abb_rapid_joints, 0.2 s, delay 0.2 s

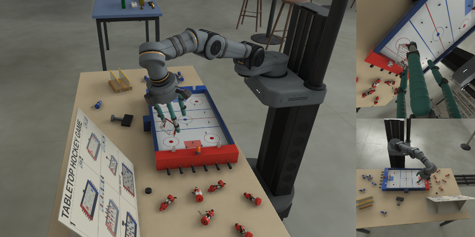R joints -22 -9 61 34 -50 133 -19, 556 261 131, -28 -19 -94, 5 -98 18, 77. Torso joints 705. Base. Camera 723 1150 739, -16 -82 -55, -98 19 1
MoveAbsJ [-21.7,-9.3,60.6,33.8,-50.1,132.9,-19.4], vmax, fine, tool0;
g_MoveTo 76.5;
Set_torso [704.6];
Set_base [0.0,0.0,0.0];

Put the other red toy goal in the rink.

MoveAbsJ [-24.2,-13.0,58.8,39.8,-54.3,130.5,-28.5], vmax, fine, tool0;
g_MoveTo 70.7;
Set_base [0.0,-0.2,0.0];
